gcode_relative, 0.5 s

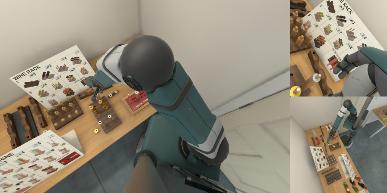R 206 552 235, 0 -1 -100, 28 96 -1, 44, tips 15 17 125, 24 76 125, 7 76 125. Base. Head 18 69. Camera -7 190 924, 34 11 -93, 31 -95 0

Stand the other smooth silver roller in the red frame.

G91 G1 X-11.3 Y26.4 Z-29.4 A0.0 B0.0 C1.6 S43.8
